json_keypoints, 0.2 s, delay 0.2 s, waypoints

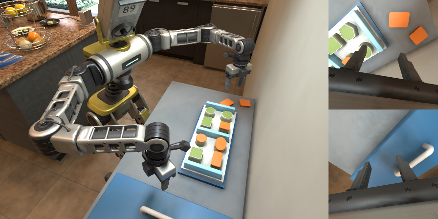R 487 -294 165, 0 0 -100, 95 -31 0, 55. L 486 306 181, 0 0 -100, 52 85 0, 68. Base. Camera 698 -541 767, -44 59 -68, 80 60 0
{"right": {"points": [487.6, -293.8, 285.1, 451.8, -282.5, 165.2, 523.0, -305.9, 165.1]}, "left": {"points": [486.4, 305.9, 301.2, 509.4, 343.5, 181.2, 463.3, 268.4, 181.2]}, "base": [0.0, 0.0, 0.000]}

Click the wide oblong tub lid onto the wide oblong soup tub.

{"right": {"points": [487.6, -293.6, 285.1, 451.2, -282.2, 165.3, 522.4, -305.5, 164.9]}, "left": {"points": [476.5, 336.0, 251.2, 517.0, 352.7, 131.1, 435.6, 319.2, 131.2]}}
